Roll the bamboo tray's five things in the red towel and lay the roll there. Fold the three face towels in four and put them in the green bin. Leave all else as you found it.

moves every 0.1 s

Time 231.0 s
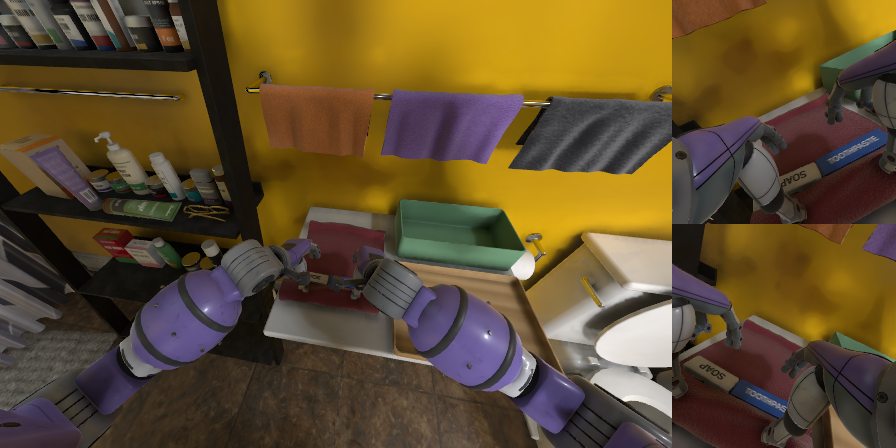C545 R513621320482597513517490598080t515499624i524594625m506594625r490540566e579591247 L484621325522597506483510402080t515501624i524406625m507406625r490460566e413594252 E509545

R508487518501500498500e502489514 L500487519501500502500
R508487518500500498500 L499487520
R507489515 L499490516500500501500
R505493510500500499500 L499492511
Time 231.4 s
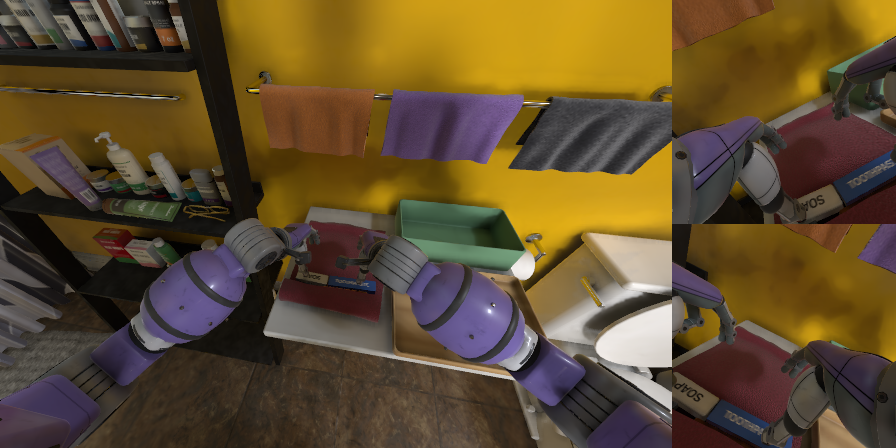C545 R515616332484598513516490598080t515500624i524594625m506594625r490540566e579588257 L482616338520598507484510402080t515501624i524406625m507406625r490460566e414593262 E509545

R503495507 L500495507
L500498503501500501500
hold
R500500500 L500500500
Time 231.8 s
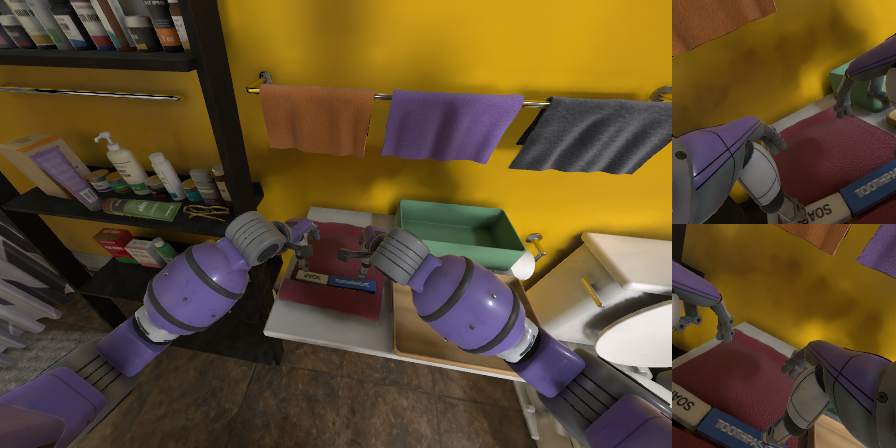C545 R516615334484598513516489598080t515500624i524594625m506594625r490540566e579587258 L482615340519598508484511402080t515501624i524406625m507406625r490460566e415592264 E509545

hold
Rt500503500i500497500m500497500 L500500501t500495500i500504500m500503500
R502500503500500499500t500509500i500491500m500492500 L500500504t500490500i500510500m500508500
R503500507499500499500t500512500i500488500m500488500 L500500508499499501500t500486500i500513500m500512500
R506500514499500498500t500512500i500488500m500488500 L500500514499499502500t500488500i500511500m500512500
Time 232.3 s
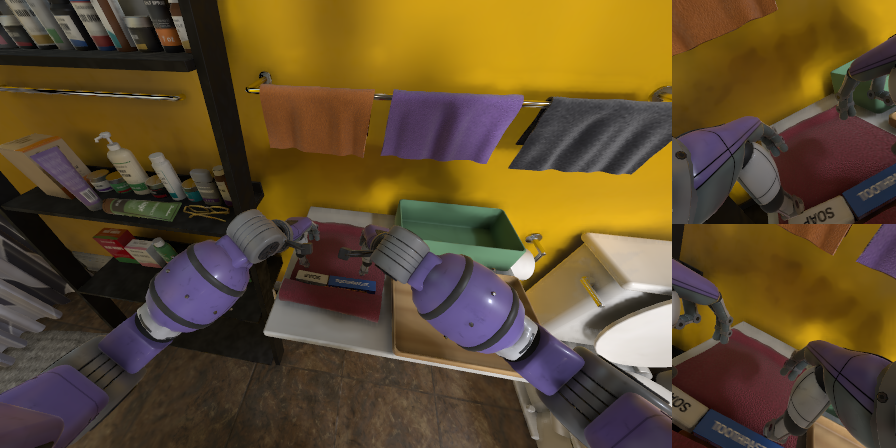C545 R518614331485598513516490598064t515507624i524585625m506587625r490540566e579586254 L483614337518598507483510402063t515492624i524415625m507413625r490460566e416591262 E509545

R509500520498500497500t500503500i500499500m500499500r500500499 L500500520499500503500t500495500i500505500m500505500
R511500525497500497500t500505500i500498500m500498500r500500497 L500500528499500504500t500497500i500503500m500504500e510491522
R513499530497501496500t500502500i500498500m500497500r499500500 L500500533499500505500t500498500r500500499
R515500533498501495500t500502500i500497500m500497500r500500501 L500500535499500505500t500499500r500499500
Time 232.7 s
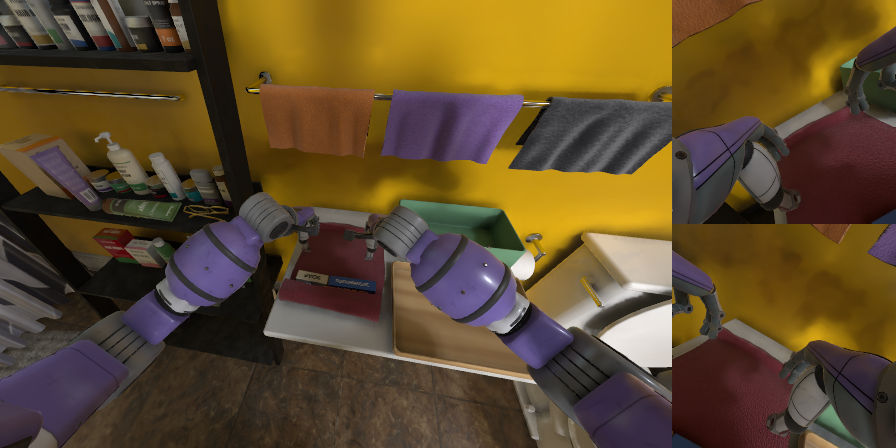C545 R523614341490599509517493598052t515514624i524580625m506581625r490540564e577582260 L483614348512599505483508402049t515486624i524421625m507420625r490460566e421588270 E509545

R514501533498500495500t500504500i500496500m500496500r500501499 L501501535499499505500t500498500i500502500m500501500
R512503530497500496500t500501500i500499500m500499500r500500501e491485518 L501502532499499505500t500499500i500500501r500500501
R510504528497500497500t500506500i500497500m500497500r500500499 L501504531499500505500i500499500
R509506525497501497500t500499500i500501500m501500500r500500501 L501506528498500504500i500499500
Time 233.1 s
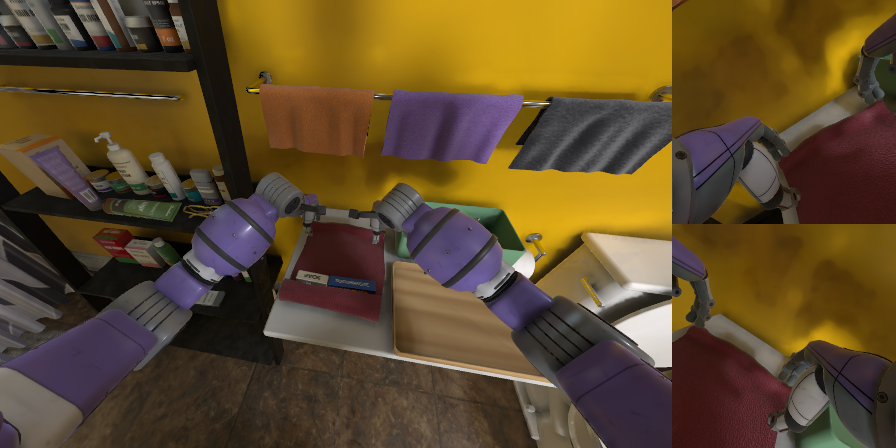C545 R527616358496600505516496599046t515517624i524577625m506578625r490540565e572577272 L482616366505600503484504401048t515484624i524422626m507421625r490460566e429584283 E509545

R507508523497501497500i500501500 L502507525498500504500
R505507519498500498500m500501500r500500501 L502507521499500503500
R504506515499500498500 L502506516499500502500
R503504510499500499500 L501504511
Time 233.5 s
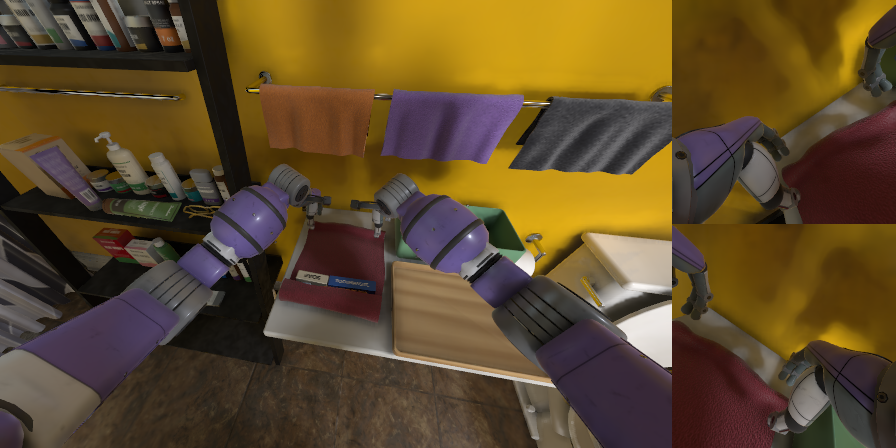C545 R530619366499600501516500599048t515516624i524578625m506578625r490540566e566573277 L483619375501600500484500401048t515484624i524421625m507421625r490460566e436580289 E509545

R502502506 L501502507500500501500
R501501503 L500502503
hold
hold
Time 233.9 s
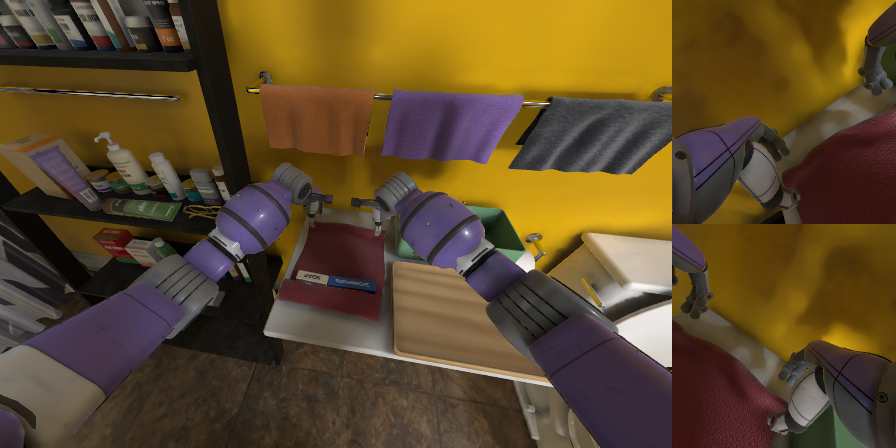C545 R530619368500600500516500599048t515516624i524578625m506578625r490540566e565572278 L483620377500600500484500401048t515484624i524421625m507421625r490460566e437579290 E509545

hold
R500502500 L500501501
R500504500 L500503502
R500506501 L500506502
R500508501 L500509502
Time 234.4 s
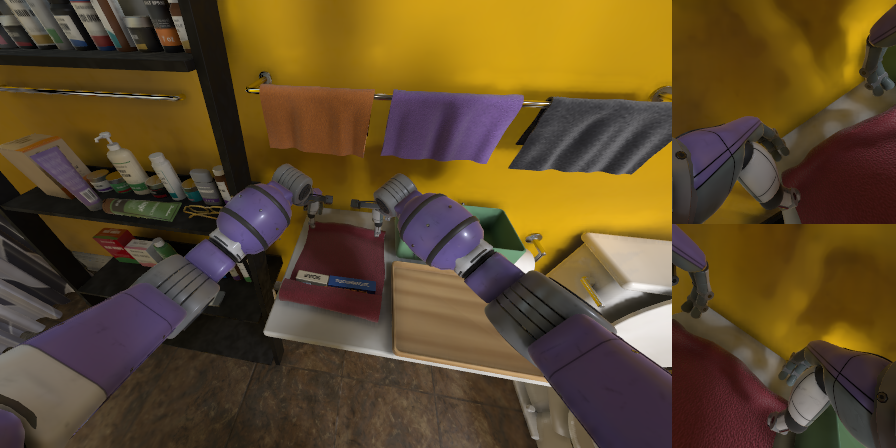C545 R531620364500600500517500599048t515516624i524578625m506578625r490540566e565572274 L484620373500600500483500401048t515484624i524421625m507421625r490460566e439579287 E509545

R500511501 L501511502
R501513501 L501512503
R501512502 L500512503
R501511501 L500511502
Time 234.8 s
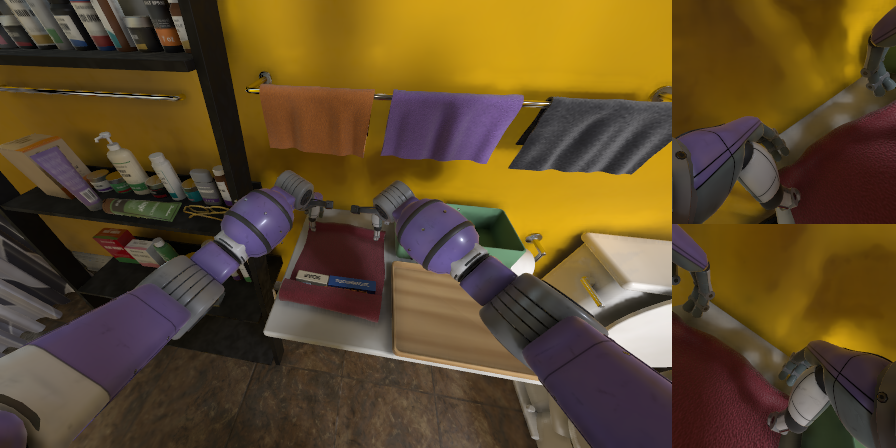C545 R532625365500600500517500599048t515516624i524578625m506578625r490540566e563573273 L484625375500600500483500401048t515484624i524421625m507421625r490460566e440579287 E509545

R500509501 L500509501
R499507500 L501507501
R499505500 L500505500
R500503500 L500503500
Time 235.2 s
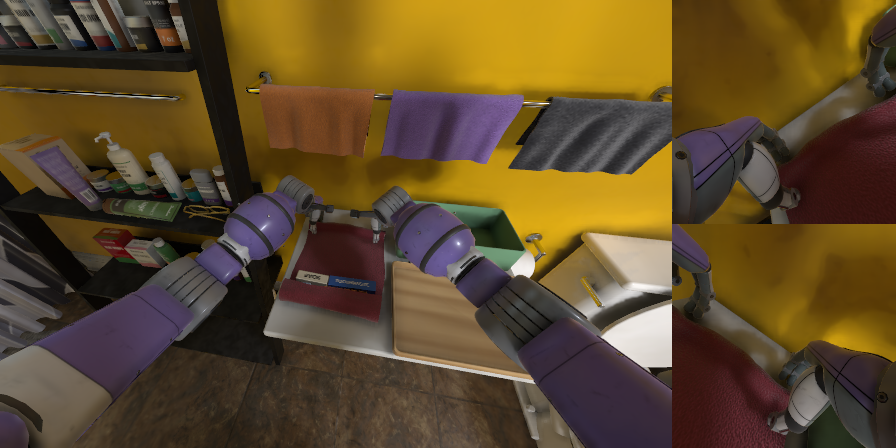C545 R530629369500600500516500599048t515516624i524578625m506578625r490540566e562574278 L483629379500600500484500401048t515484624i524421625m507421625r490460566e441581290 E509545

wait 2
L500500500
hold
Rt500503500i500497500m500497500 Lt500498500i500503500m500503500
Rt500505500i500495500m500495500 Lt500495500i500505500m500505500
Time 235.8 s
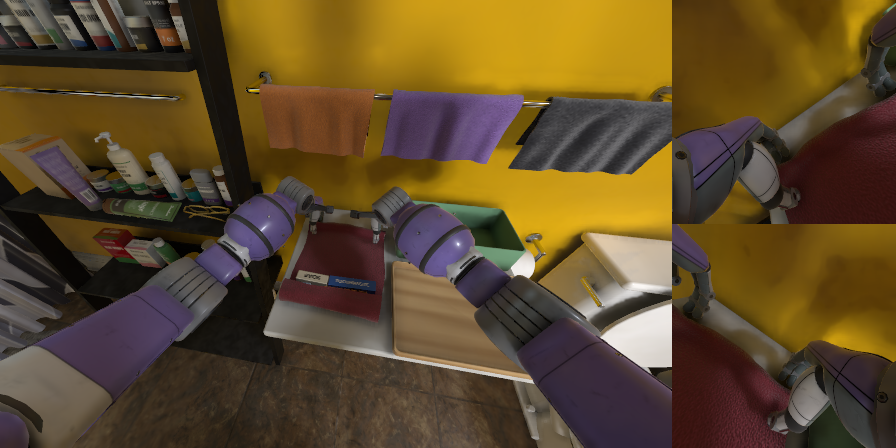C545 R532628365500600500517500599045t515517624i524577625m506577625r490540566e562574273 L485628375500600500483500401045t515483624i524423625m507423625r490460566e442580287 E509545

Rt500505500i500495500m500495500 Li500505500m500505500
Rt500505500i500495500m500495500 Lt500496500i500505500m500505500
Rt500504500i500495500m500495500 Lt500497500i500505500m500505500
Rt500504500i500495500m500495500 Lt500497500i500505500m500505500
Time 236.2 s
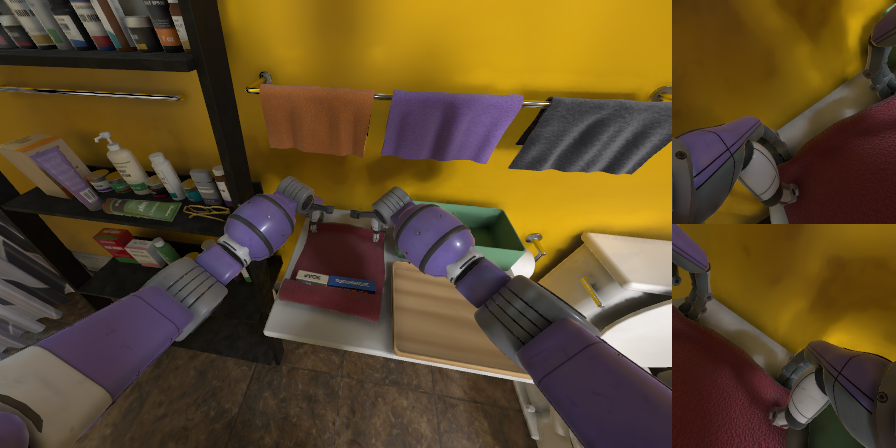C545 R532628365500600500517500599033t515523624i524570625m506570625r490540566e562574273 L485629375500600500483500401034t515478624i524430625m507430625r490460566e442580287 E509545

Rt500504500i500495500m500495500 Lt500497500i500505500m500505500
Rt500504500i500495500m500495500 Lt500496500i500505500m500505500
Rt500505500i500495500m500495500 Lt500496500i500505500m500505500
Rt500505500i500495500m500495500 Lt500496500i500506500m500505500
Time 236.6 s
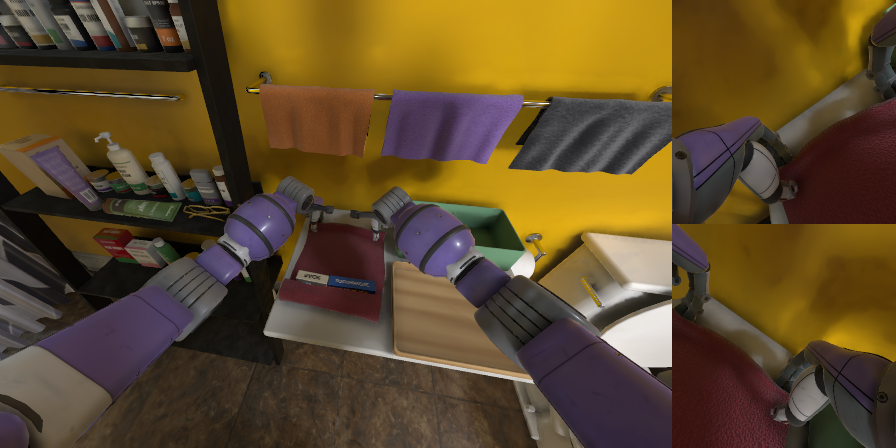C545 R532628365500600500517500599021t515528625i524564625m506564625r490540566e562574273 L485629375500600500483500401023t515474624i524436626m507436625r490460566e442580287 E509545

Rt500505500i500495500m500495500 Lt500496500i500506500m500505500
Rt499505500i500495500m500495500 Lt500496500i500506500m500505500
Rt499505500i500494500m500495500 Lt500496500i500506500m500505500
Rt500505500i500494500m500495500 Lt500496500i500506500m500505500
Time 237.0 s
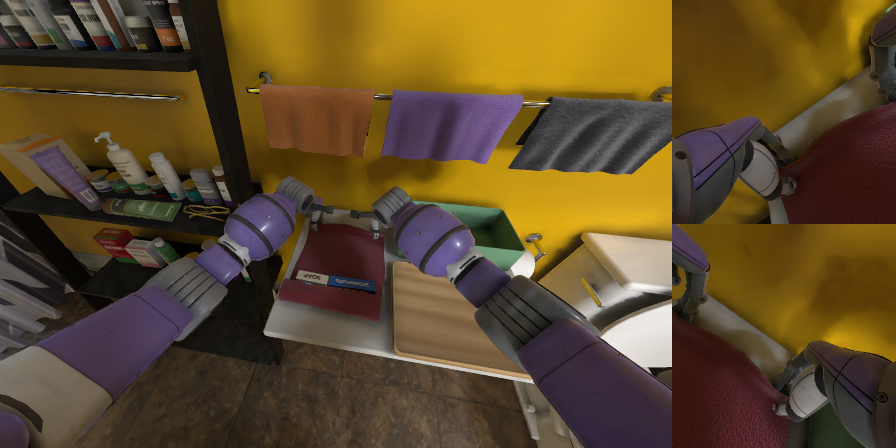C545 R532628365500600500517500599009t515533625i524557626m506558626r490540566e562574273 L485628375500600500483500401012t515470624i524443626m507442625r490460566e442580287 E509545

Rt500505500i500494500m500495500 Lt500496500i500506500m500505500
Rt500506500i500494500m500494500 Lt500495500i500506500m500506500
Rt500507499i500493499m500494499 Lt500495500i500507499m500506500
Rt500508499i499493498m500493499 Lt500494500m500506500
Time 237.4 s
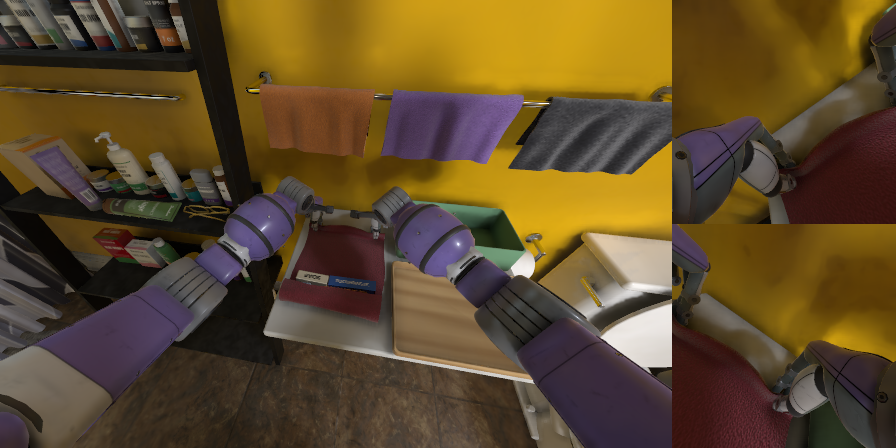C545 R532628365500600500517500599004t515535626i525553626m506554627r490540566e562574273 L485628375500600500483500401005t515468625i525448626m507447626r490460566e442580287 E509545

Rt500506498i499496498m500497498 Li499505498m500506499
Rt501513496i498494498m499494496r500500499 Lt500488497i498506498m499506497r500500499
Rt502520494i497490497m499490495r500500497 Lt501480494i497509497m498509495r500500497
Rt502523492i496488496m499488494 Lt502475492i496510496m498512494
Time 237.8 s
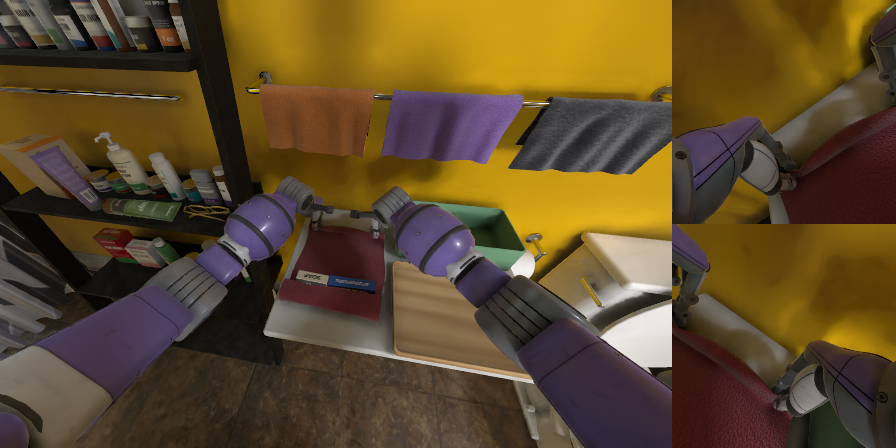C545 R532628365499600500517500599001t515536626i525551626m506553627r490540564e562574273 L485628375500600500483500401003t515468626i525451625m506449627r490460565e442580287 E509545

Rr500500497 Lt502476492r500500497
Rr500500497 Lr500500497
Lr500500497
Rr500500497 Lr500500497
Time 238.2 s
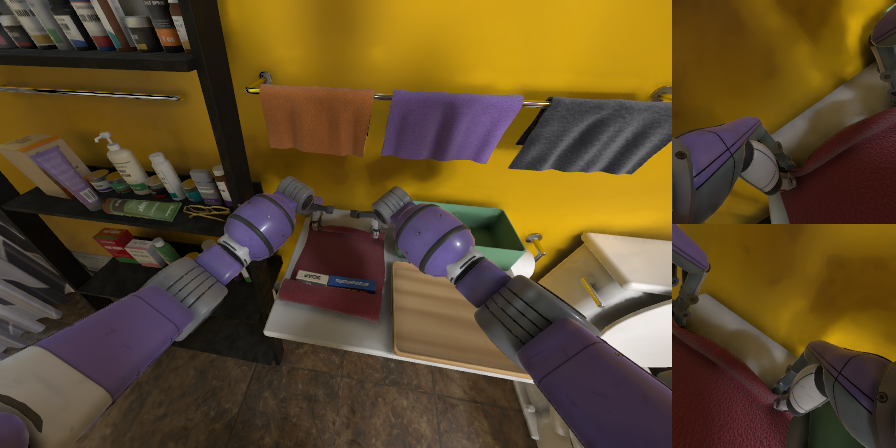C545 R532628365499600500517500599000t515536625i524550626m507553627r490540561e562574273 L485628375500600500483500401002t515468626i524450626m507450627r490460561e442580287 E509545

Lr500500497
Rr500501497
R500499500 L500499500r500499497
R500498499501500499500r500501498 L500497499
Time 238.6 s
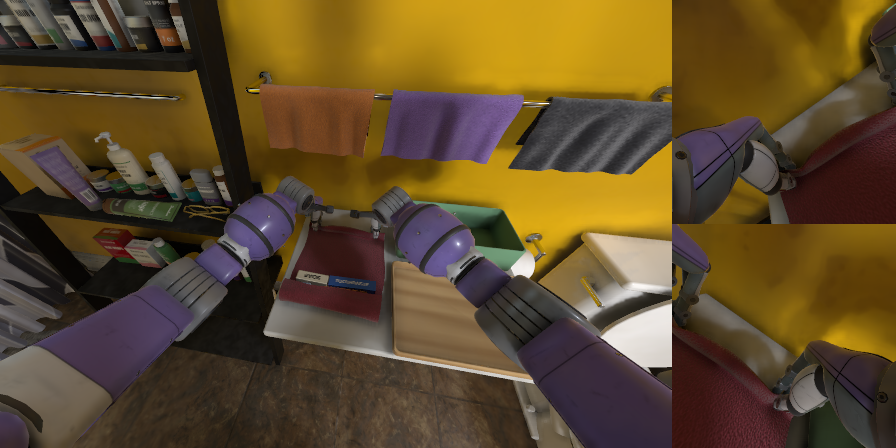C545 R532628365500600500517500599000t515536625i524550626m507553627r490541557e562574273 L485628375500600500483500401002t515468626i524450626m507450627r490459557e442580287 E509545

R500494498r500501498 L499494497501500500500
R500491496501500500500 L499491496502500500500r500499499
R499488495502500500500r500501499 L499488495502499499500
R499487494502500499500 L499486495502499499500r500498499
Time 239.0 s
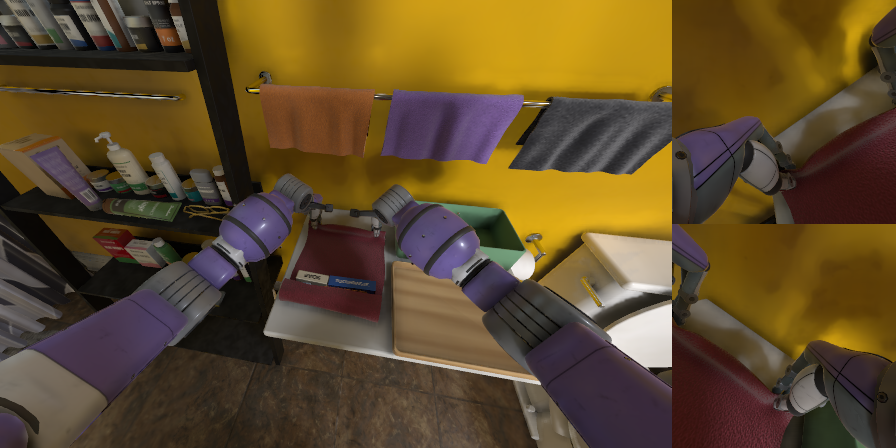C545 R530625367500600503516497599000t514536625i524551626m507553627r490543556e564575276 L483625377501600503484503401002t515468626i524450626m507450627r490458556e438582289 E509545

R499487495502500499500r500501500 L499487495502500500500
R500489496502500500500e509498499 L499490495502500500500
R500493497 L500493496
R500495499 L500496498
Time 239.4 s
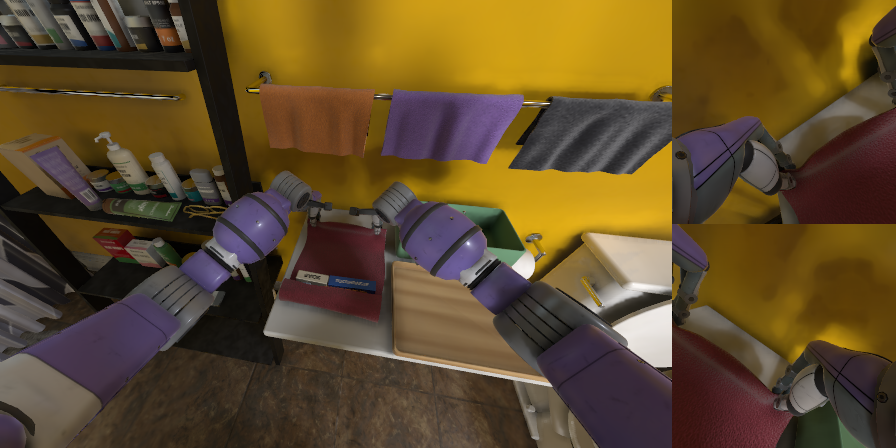C545 R531620362501600505517495598000t515536625i524551626m507553627r490543556e568574271 L484620371501600505484505401002t515468626i524450626m507450627r490457555e436582284 E509545

hold
hold
L500499500
hold
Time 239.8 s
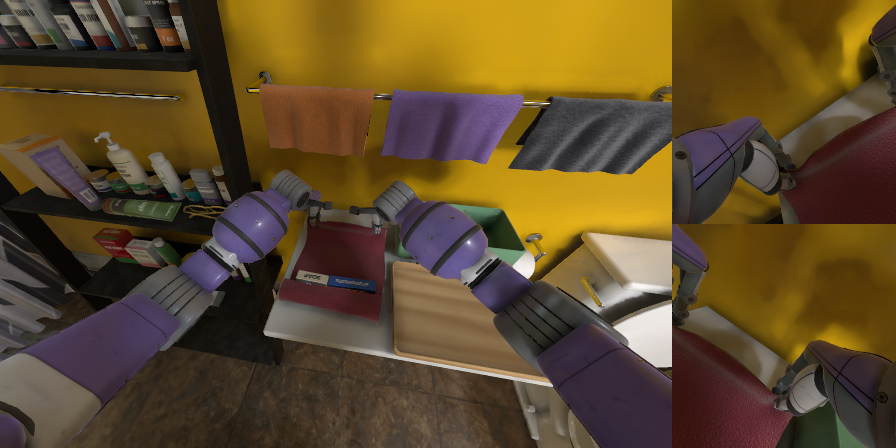C545 R530620366501600505516495599000t515536625i524551626m507553627r490543556e567575276 L483620375501600505484505401002t515468626i524450626m507450627r490456555e436582287 E509545

hold
R499497497501500500500 L499497498501501500500
R499493494502500499500 L499493495502501500500
R499487490504500499500 L498487490504500499500
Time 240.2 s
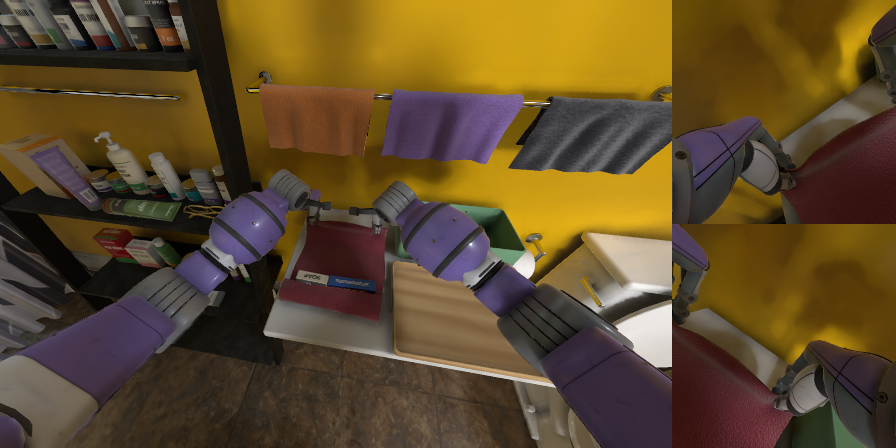C545 R530618364502600507516493598000t515536625i524551626m507553627r490543556e569575275 L482618374501600507484507402002t515468626i524450626m507450627r490456555e434583287 E509545

R497482486505500499500 L497481485505500499500e483503491
R496476481506500499500 L496475480506500499500e479503489
R496473478507500499500 L496471478507500499500e479504488
R496472476509500499500 L495471475508500498500e479505486
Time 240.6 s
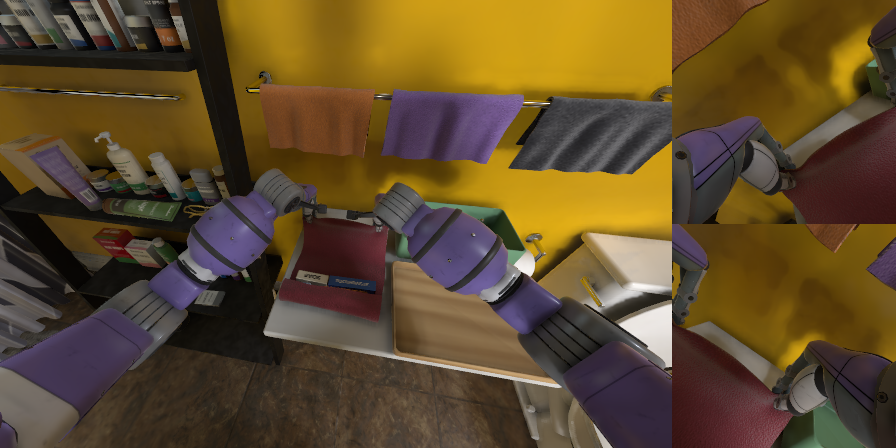C545 R528608356503598517516482597000t514537625i524551626m507553627r490543556e575577271 L481607366503598517484517403002t515467626i524450626m507450627r490456555e426584282 E509545

R495473475510500498500 L495472473510500498500e479505483
R494476472511500498500 L494475470511500498500
R494478468512500498500 L494478468513500498500
R494483465514500498500 L493482465514500498500
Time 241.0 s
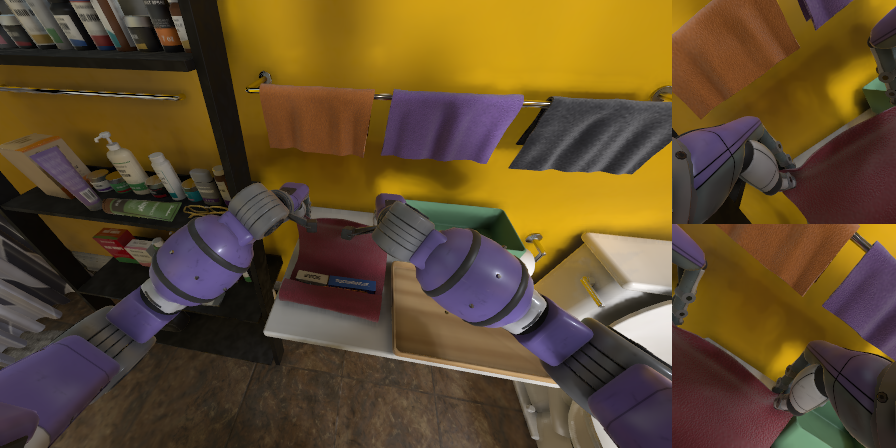C545 R526597344505594534515465593000t514537625i524551626m507553627r490543556e580580265 L478597353506594534485535408002t515467626i524450626m507449627r490456555e417587273 E509545

R493486465515500497500e511510482 L493486463515500498500
R493490464515500497500e509510481 L493490462515500498500
R493495464515500497500e507512480 L493494463515500498500m498511493
R493500465515500497500e505514479 L493499464515500497500
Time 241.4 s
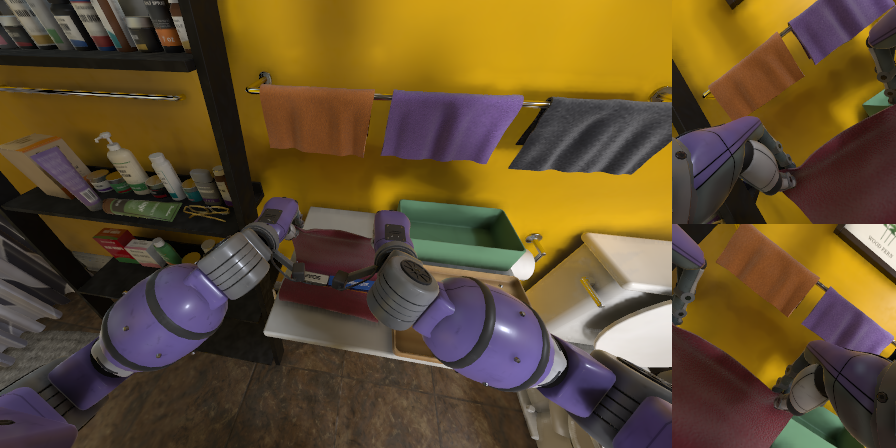C545 R524593328509585552514447584000t514537625i525551626m507553627r490543556e585584252 L477592336509585552485553416002t515467626i524450626m507449627r490456555e408590254 E509545

R493503466514500497500e503514478 L493503464514499497500
R494506466513500498500e502514477 L493506465514499498500
R494509467513500498500e501513477 L494509466513500499500
R494511470511500498500e500512479 L495511468511500499500e492498452
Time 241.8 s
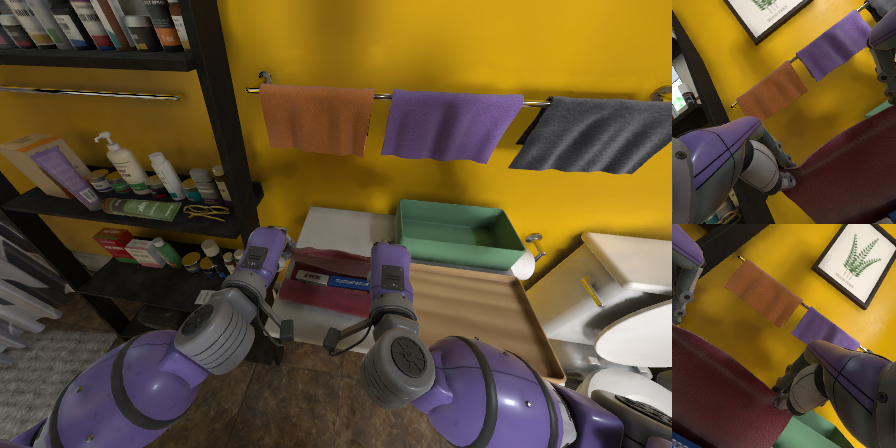C545 R520595316511571570512430570000t514538625i525552626m507553627r490543556e585590247 L473594324511571569488570430002t515466625i524449626m507449627r490456555e402592236 E509545

R494511472509500498500e499510481 L495512470510500498500e495496455
R496512475507500498500e499509483 L495514474508500499500e498496458
R496513477506500499500e499508484 L495515476506500499500e501496463
R496514479505500499500e499507485 L496515478505500499500
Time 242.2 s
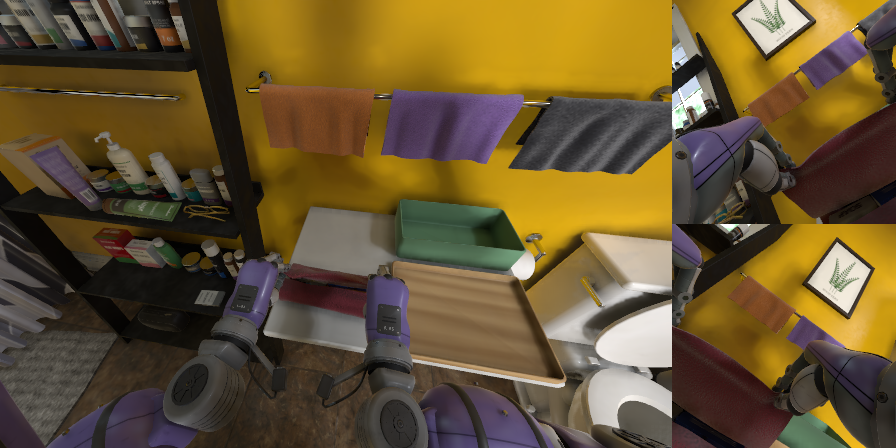C545 R519599302513563576511423562000t514538625i525552626m507553627r490543556e585593235 L472599310513563576490577438002t515466625i524449626m507449627r490456555e401590215 E509545

R497515480504500499500e498506486 L496515479504500500500
R497513483503500499500e498505489 L497513482503500500500
R497511486503500500500e498504491 L497511485503500500500
R498507491502500500500 L498508490
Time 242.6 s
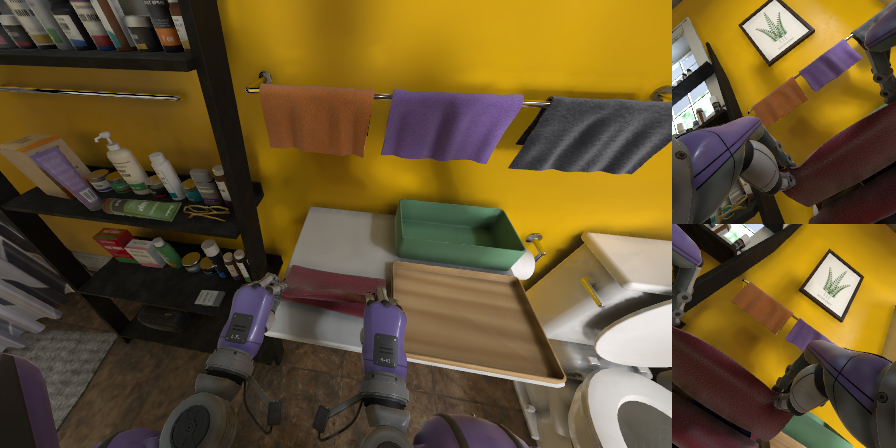C545 R518604296513559579510420559000t514538625i525552626m507553627r490543556e584595230 L470603302514559579490580441002t515466625i524449626m507449627r490456555e401587206 E509545

R499504494 L499505494501500500500
R500502497 L499502497
hold
L500500500
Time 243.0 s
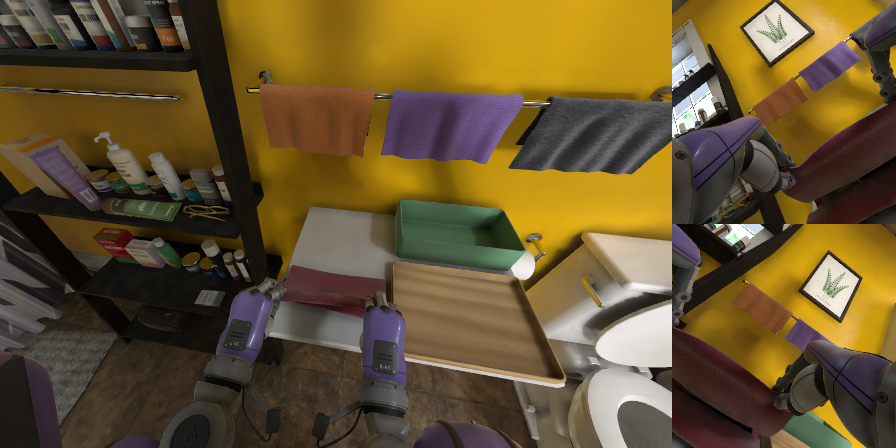C545 R517605298513559580509419558000t514538625i525552626m507553627r490543556e584596234 L469605305513559580490581442002t515466625i524449626m507449627r490456555e400587207 E509545

R500500500501500500500
hold
hold
R500502499 L500501499
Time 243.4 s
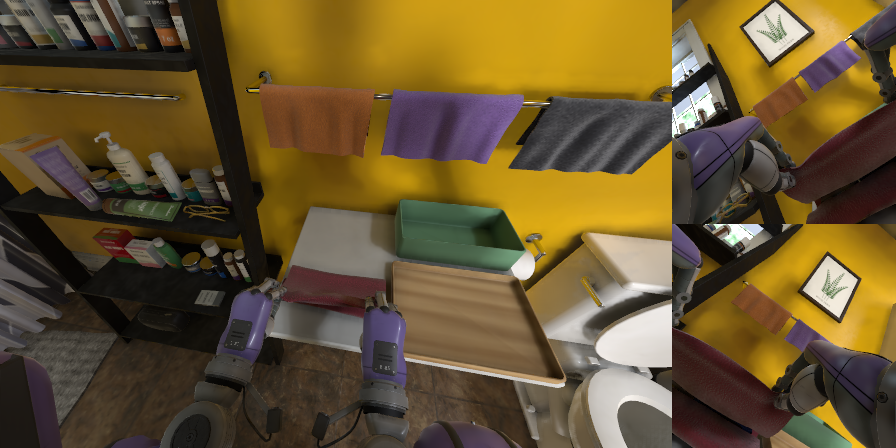C545 R517605298513559580509419558000t514538625i525552626m507553627r490543556e584596234 L469605305513559580490581442002t515466625i524449626m507449627r490456555e401587207 E509545

R500503498499500500500 L499503498
R499506496498500500500 L499506496499500500500
R499508494497500500500 L499509494498500500500
R499511492497500500500 L499512492497500500500
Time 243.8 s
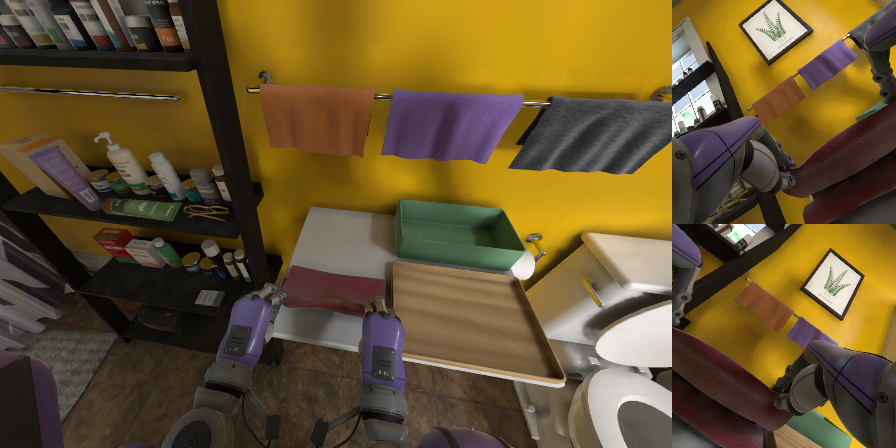C545 R517608297513561579509420560000t514538625i525552626m507553627r490543556e584597232 L469608303513560579490580440002t515466625i524449626m507449627r490456555e400587206 E509545

R499513490497500501500 L498514490496500501500
R499514490496500501500 L498515490496500501500
R499515491495500501500 L498515491495500501500
R499515493495500500500e498501497 L499515492495500501500
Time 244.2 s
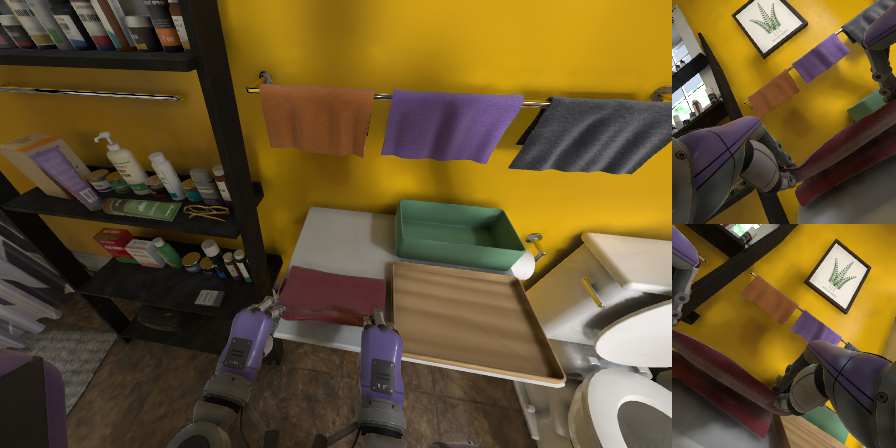C545 R517614288512566574511425565000t514538625i525552626m507553627r490543556e584597225 L469614295513566574489575435002t515466625i524449626m507449627r490456555e400584201 E509545

R499516493495500500500e498501498 L499516493495500501500
R499515494495500501500e499501498 L499515495495500501500
R499514495494500501500 L499514496494500501500
R499513497494500501500 L500513497494500501500
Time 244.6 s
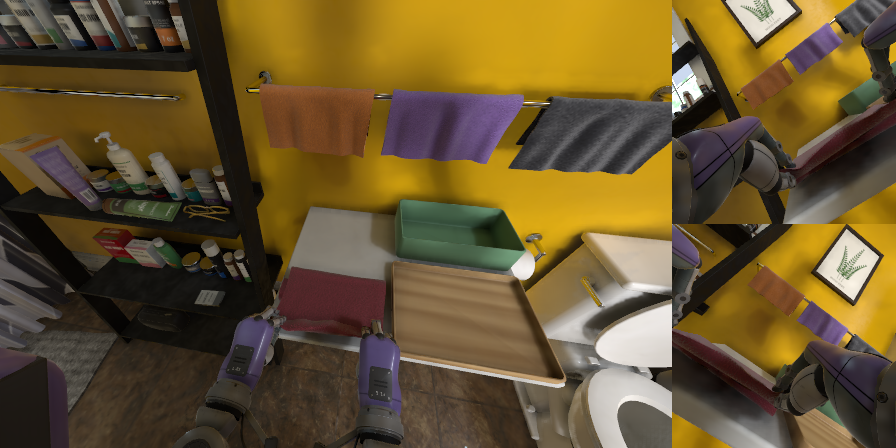C545 R516621290511572569511430571000t514538625i525552626m507553627r490543556e583598228 L468621296511572569488570429002t515466625i524449626m507449627r490456555e400585203 E509545

R499512498494500501500 L500513498495500501500
R500511499495500501500 L500511499496500500500
R500508500496500501500 L500509500496500500500
R500506500 L500505500497500501500
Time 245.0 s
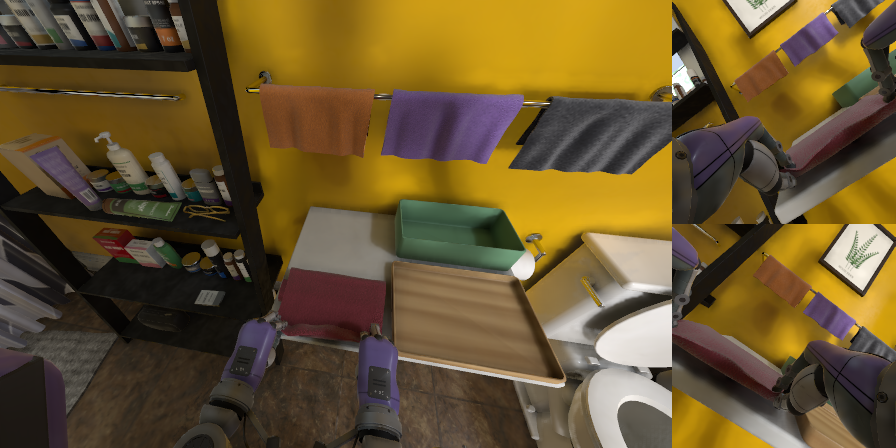C545 R516625289510576564512435575000t514538625i525551626m507553627r490543556e583599227 L468626296511576564488565425002t515467625i524449626m507449627r490456555e401586203 E509545

R500503500499500500500 L500503500498500501500
R500502499
hold
hold
hold
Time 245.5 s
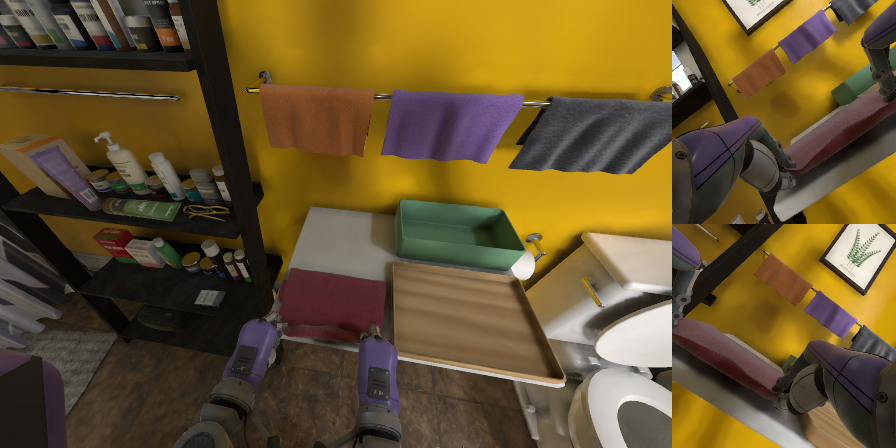C545 R516626289510576564512435575000t514538625i525551626m507553627r490543556e582599227 L468626296510577563487564424002t515467625i524449626m507449627r490456555e401586203 E509545

Rt502515495i498494498m499494496r500500501 Lt501483495i498507497m499506496r500501501
R500499500t500490502i502518503m500517502r500498504 Lt500508501i503483503m501482502r500502504
Rt500460501i503542502m500541501r500499505 Lt500535500i502458502m500458501r500503507
Rt501451498i501546499m500545499r500497507 Lt500543498i501451500m499449498r500501505
Rt501461496i498536496r500498507 Lt500535497i498461496r500501506
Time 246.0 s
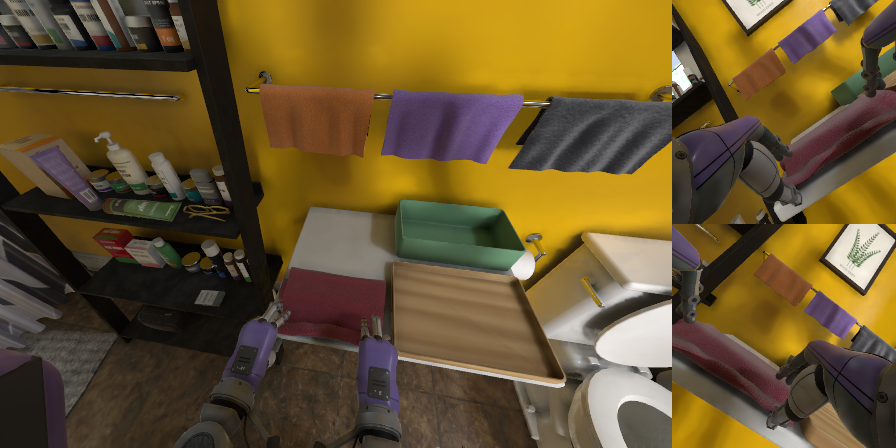C545 R516626289510576564512435575068t515505627i527587629m507590629r490541561e582599227 L468626296510577563487564424067t515495626i526415629m507410629r490459561e401586203 E509545

Ri497518496m500517497r500499505 Lt500518497i498479495r500500505
Rt500494498
Ri499503499m500504499 Lr500500501
L500499499
